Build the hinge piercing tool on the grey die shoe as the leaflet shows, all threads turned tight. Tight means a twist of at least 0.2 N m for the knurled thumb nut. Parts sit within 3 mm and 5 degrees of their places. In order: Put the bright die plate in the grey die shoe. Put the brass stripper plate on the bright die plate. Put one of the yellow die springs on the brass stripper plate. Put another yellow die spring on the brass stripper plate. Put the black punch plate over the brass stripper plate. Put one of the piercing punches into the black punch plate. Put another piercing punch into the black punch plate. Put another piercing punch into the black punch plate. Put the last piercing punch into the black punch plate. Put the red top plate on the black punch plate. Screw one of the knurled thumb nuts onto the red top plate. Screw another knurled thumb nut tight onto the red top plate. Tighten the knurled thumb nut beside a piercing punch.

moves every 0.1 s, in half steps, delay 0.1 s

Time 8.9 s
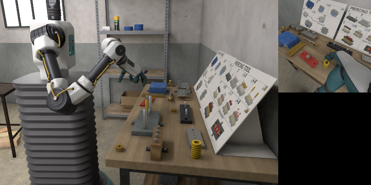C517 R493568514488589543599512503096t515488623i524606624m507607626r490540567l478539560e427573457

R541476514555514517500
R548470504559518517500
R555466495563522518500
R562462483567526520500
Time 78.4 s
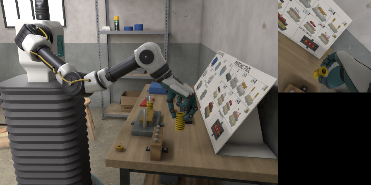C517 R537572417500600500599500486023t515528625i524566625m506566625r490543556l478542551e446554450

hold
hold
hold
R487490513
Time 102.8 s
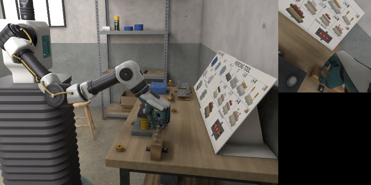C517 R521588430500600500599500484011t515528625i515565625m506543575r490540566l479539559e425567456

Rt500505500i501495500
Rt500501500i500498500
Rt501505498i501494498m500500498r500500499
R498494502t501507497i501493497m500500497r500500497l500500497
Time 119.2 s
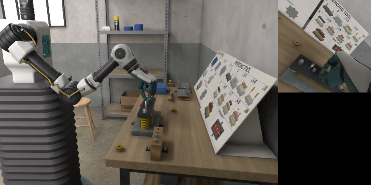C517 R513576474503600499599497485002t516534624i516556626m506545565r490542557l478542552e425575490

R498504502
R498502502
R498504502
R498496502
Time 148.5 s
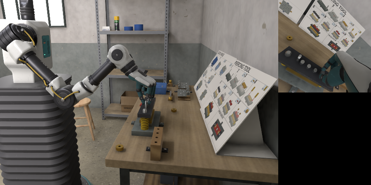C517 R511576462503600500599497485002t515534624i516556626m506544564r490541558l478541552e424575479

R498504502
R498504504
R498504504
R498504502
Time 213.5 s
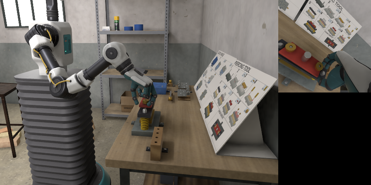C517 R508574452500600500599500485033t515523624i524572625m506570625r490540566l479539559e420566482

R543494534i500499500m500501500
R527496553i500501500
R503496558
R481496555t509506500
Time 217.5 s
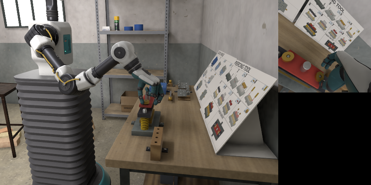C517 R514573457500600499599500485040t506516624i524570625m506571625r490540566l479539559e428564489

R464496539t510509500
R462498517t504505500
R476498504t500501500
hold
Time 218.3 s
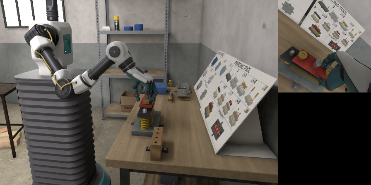C517 R508573464500600500599500485033t515523624i524570625m506572625r490540566l479539559e423570490

R475496462
R483496444m499496499
R499498442m498490498
R520498456m499490498
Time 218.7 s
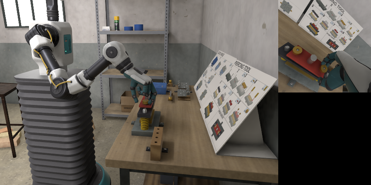C517 R506573457501600500599499486038t515523624i526577626m507574626r490540566l479539559e419568484

R538496481i498493499m500498500
R545496518i499499500m500501500
R536494543
R515496558i500501500m500502500
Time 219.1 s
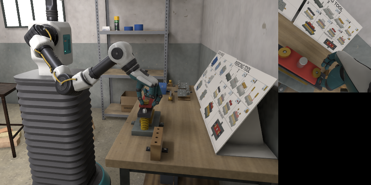C517 R513573454500600500599500485033t513522624i523570625m506570625r490540566l479539559e426563486

R493496560t506502500
R471496552t513505500
R457494528t513509500
R453498492t503503500
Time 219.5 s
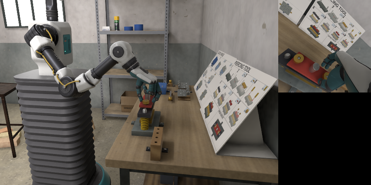C517 R511573463501600500599499485034t515522624i523571625m506571625r490540566l479539559e426567491

R461498462t499500500
R481498444t497499500
R499498442m499492499
R514498477m499490498
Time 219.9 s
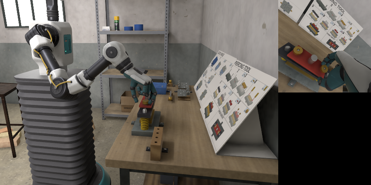C517 R506573457501600500599499486038t516523624i525577626m506575626r490540566l479539559e419568484

R522496520500496500500i499493499m500497499
R519496534500470500500i500497500m500501500
R510492519498444500500i500499500
R500494502498430500500
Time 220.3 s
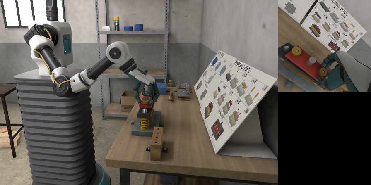C517 R510573458500600500600500498033t515523624i524570625m506571625r490540566l479539559e423566485

R498496498500426498500i500501500
R496496498500424500500
R498494502500428500500
R496494504500452500500
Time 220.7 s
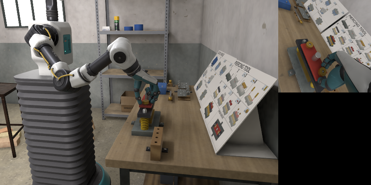C517 R510573457500600499591500542033t515523624i524571625m506571625r490540566l479539559e426558480

R494496503
R492496499
hold
hold
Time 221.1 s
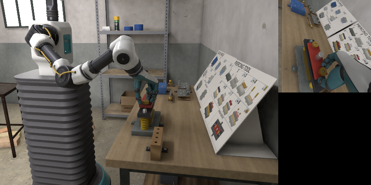C517 R509573457500600499580500560034t515523624i524571625m506571625r490540566l479539559e429553479

hold
R498496504
R498496504
Rt500504500i500496500m500495500
hold
Rt500504500i500496500m500495500
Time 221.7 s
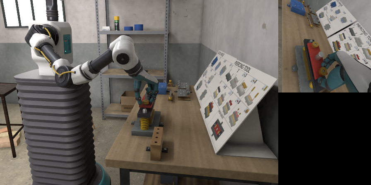C517 R509573457500600500580500560032t515524624i524570625m506571625r490540566l479539559e428553479

Rt500504500i500495500m500499500
Ri500495500m500501500
Rt500503500i500501500m500501500
Rt500503500
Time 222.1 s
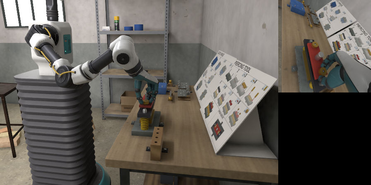C517 R509573457500600500580500560024t515528624i524566626m506567625r490540566l479539559e429553479

Rt500504500
hold
Rt500505499i499495499m500496499
Rt502518493i498488497m500489496r500501498l500500498
Rt503530486i498482494m499483493r500500497
R498496504500512498500t504533485i498482494m499483493r500500497l501500497
R498494504500534498500t504533485i497482494r500500497
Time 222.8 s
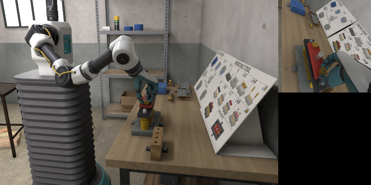C517 R509573457500600500580500560018t515533624i524566625m506566625r490540564l479539558e428553479

R498494504500550500500r500500497l501501498
R498494504500556500500r500500497l500500498
R500496504500558500500t507533484r500500497l500500498
R500496502500558500500
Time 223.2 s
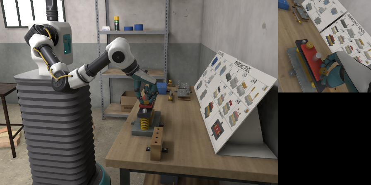C517 R509573458500600500594500535018t512533624i524564625m506566625r490540561l479540555e424560480

R500494502500550500500t510533484r500501497l500501498
R500496500500536500500
R500496500498524500500
R498494500498520500500t512533484m499483492r500501499l500501499
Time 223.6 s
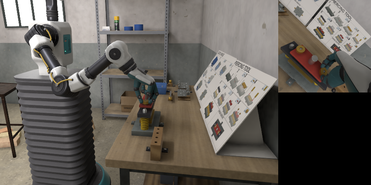C517 R509573458500600501600500502017t510533623i524564625m506566625r490541557l478540552e422565483

R498494500498520500500
R498496500500520500500
R498496502500494500500t513533484r500501499l500501499
hold
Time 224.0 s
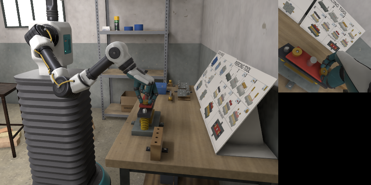C517 R509573458501600500599499488017t510533623i524564625m506566625r490541557l478541552e422567486

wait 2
Rt513533484r499501500
Rt508521492i498490497m500489496r500501500
Rt501504499i500498499m500498499r501500500
Rt500498500i500502500m500502500r500499500
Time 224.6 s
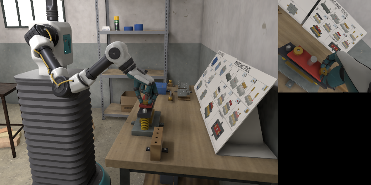C517 R509573458501600500600499495018t512533623i524564625m505566625r490543556l478542551e422566485

Rt500497500i500504500m500504500
Rt501491500i499507500m500506500r500499501l500499501
Rt503490500i499507500m500506500r500498503l501497503
Rt503493500i500503500m501501500r500499506l501498506
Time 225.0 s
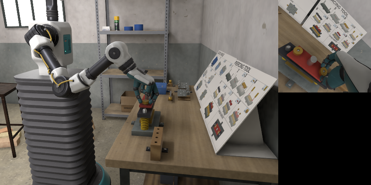C517 R509573458501600500600499494027t511528624i524569625m505571625r490542556l478542551e422566485

Rt503498500i500499500m501498500l501499504
Rr500500503l500500502
Rr500500502l500500502
R498494502r500500502
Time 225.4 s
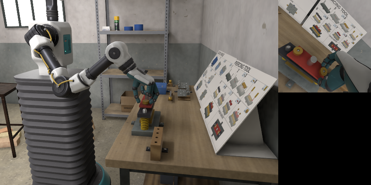C517 R509573458501600500600499494034t515522624i524571625m506571625r490540562l478540556e422566485

Rr500500502
R498486502r500500502l500500502
R500472504r500500502
R501454508
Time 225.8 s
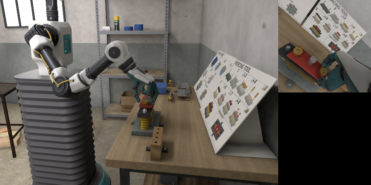C517 R509572458501600500600499494034t515522624i524571625m506571625r490540565l478540558e422566485

R502436522500502500500
R506436547500504500500
R513464579500508500500
R519502600500510502500
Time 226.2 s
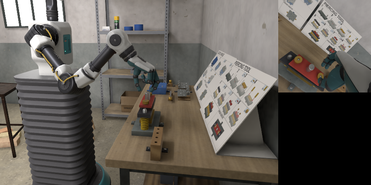C517 R510561464501600500600499492034t515522624i524571625m506571625r490540566l478540559e428563487

R519526602498510502500
R515536584498508502500
R507538553500506502500
R504536528500504500500
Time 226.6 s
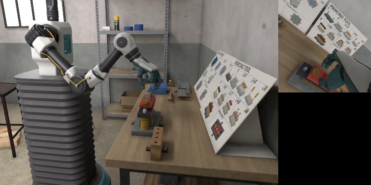C517 R514567483500600500599500486034t515522624i524571625m506571625r490540566l478540559e433568505

R499530510500502500500
R498522504
R498510502
hold
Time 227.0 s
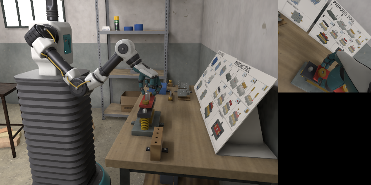C517 R514573484500600500599500484034t515522624i524571625m506571625r490540566l478540559e432572510

R500496504
hold
R500496502
R504496482
R509496463500500498500
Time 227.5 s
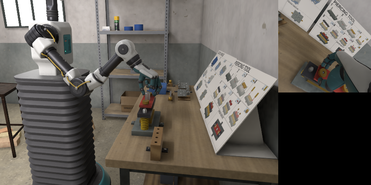C517 R514573485500600500599500484034t515522624i524571625m506571625r490540566l478540559e432572510

R518496479
R526496520
R517494554
R498496564t504503500
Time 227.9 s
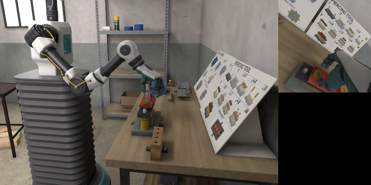C517 R518573481500600500599500484037t511519624i524571625m506571625r490540566l478540559e433570508

R477496556t510507501
R461496533t511511500
R452498496t503504500
R457498466t499500500
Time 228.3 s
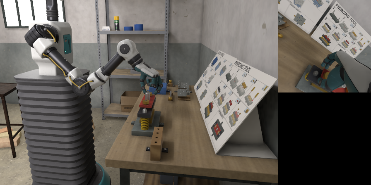C517 R515573491501600500599499484033t516523624i524571625m506571625r490540566l478540559e432573516

R476496448
R497498438m498493499
R519498449i499498500m498489498
R534496475i498494499
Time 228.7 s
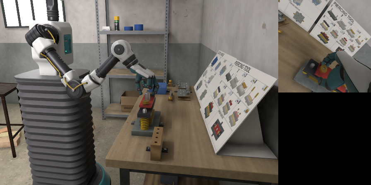C517 R511573483501600500599499485037t515523624i525576626m507574626r490540566l478540559e428574506

R543494512m500499500
R539496540m500501500
R519496556i500501500
R499496562t505503500m500501500
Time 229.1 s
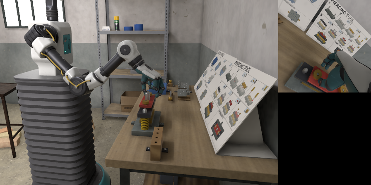C517 R518573481500600500599500484035t511520624i523570625m506570625r490540566l478540559e433570508

R477496552t510508500
R461498531t509510500
R452498494t502503500
R457498466t499500500
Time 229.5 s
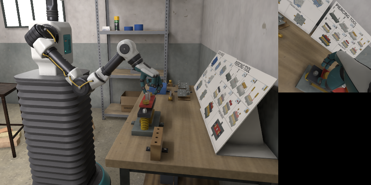C517 R515573491501600500599499484033t516523624i523571625m506570625r490540566l478540559e432573516

R476496448
R495498437
R516496451m499489498
R534496475i498493500m500496499
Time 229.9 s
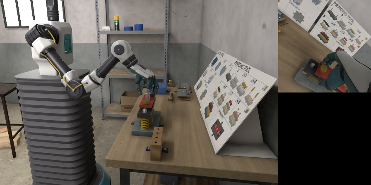C517 R511573484501600500599499485038t515523624i525576626m507576626r490540566l478540559e428574506

R543494512i500497500m500499500
R541496538i500499500m500501500
R521496556
R499496562i500501500m500501500
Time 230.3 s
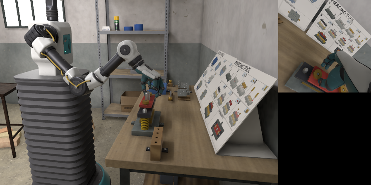C517 R518573481500600500599500484035t511520624i524570625m506570625r490540566l478540559e433570508

R475496552t510508500
R459496529t508510499
R452498494t502503500
R459498466t499500500
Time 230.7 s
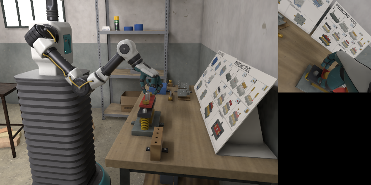C517 R514573491501600500599499484033t516523624i524571625m506571625r490540566l478540559e432573516

R479498446
R495498439t499499500
R511496469m499489498
R521496512500500502500i498493499m500496499
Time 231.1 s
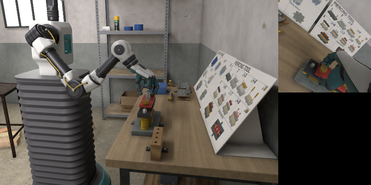C517 R511573483501600500599499485037t515523624i525577626m506573625r490540566l478540559e428574506

R521494532500476500500m500500501
R512494523498448500500m500501500
R502496504498430500500i500501500m500501500
R498496498500424500500
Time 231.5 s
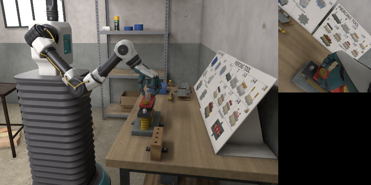C517 R514573485500600500600500501032t515523624i523570625m506570625r490540566l478540559e431571506

R496496498502422500500
R498494500502426498500
R496494502500448498500
R494494501500476498500
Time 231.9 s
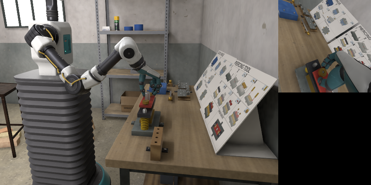C517 R514573484500600500586500551033t515523624i523571625m506571625r490540566l478540559e432565496

R492496501
hold
hold
hold
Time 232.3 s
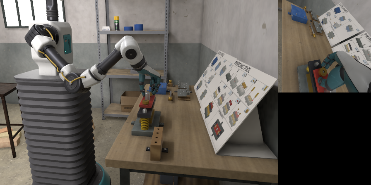C517 R513573484501600500580500560033t515523624i523571625m506571625r490540566l478540559e432563494

Rt500503500i500498500m500497500
Rt500504500i500496500m500496500
Rt500504500m500496500
Rt500504500i500496500m500496500
Rt500504500i500496500m500496500
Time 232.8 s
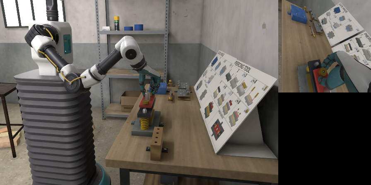C517 R513573484500600500580500560027t515526624i523568625m506567625r490540566l478540559e432563494

Rt500504500i500496500m500501500
Rt500501500i500501500
Rt501510497i499496499m500494498
Rt502523492i498489497m499487496r500500497l501500498
Rt502524491i498487496m499486495
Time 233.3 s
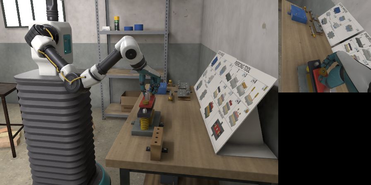C517 R513573484501600500580500560022t515530624i524567625m506567625r490540566l478540559e432563494

R498496504500502500500t502524491i498486496r500500497l501501497
R498496504500518500500t503527489i498485495m500486494r500500497
R498496504500540500500t504530487i498484495m500484493l500500498
R498496504500554500500t505532485i498484494m500483492r500500497l500500498
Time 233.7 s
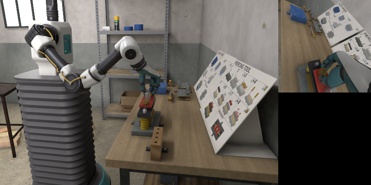C517 R513573484500600500582500557019t514531624i523565625m506565625r490541562l479540556e431564494

R498496504500558500500r500500497l500500498
R498496504500556500500t508532485l500501498
R500496504498556500500r500501497l500501498
R500496504498546500500
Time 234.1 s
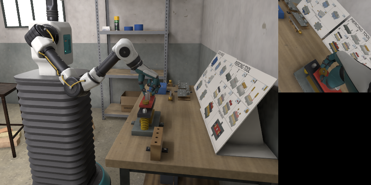C517 R513573485501600501598499522018t511532623i524564625m507566625r491540559l479541554e429570500

R498496504500532500500t509532486l500501498
R498496502500522502500t510532486r499501499
R498496502498518502500
R498496500498518500500
